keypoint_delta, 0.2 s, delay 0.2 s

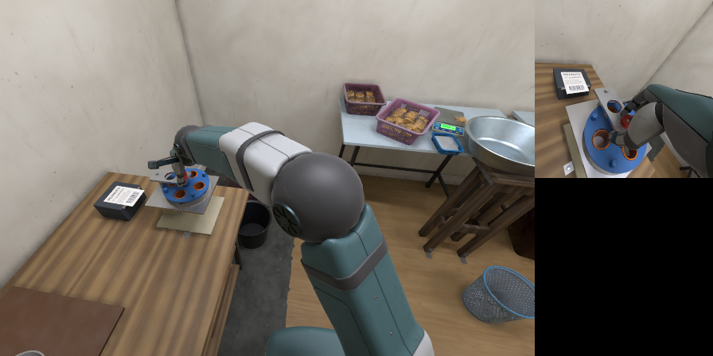R -271 516 497, -22 97 -9, -40 0 92, 21, tips 16 23 124, 16 73 125, 6 44 74. Base. Camera 729, 0 72 69, 100 0 0

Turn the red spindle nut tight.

R526500513505501497503501506t499499500i499498499m500499500 B500500500
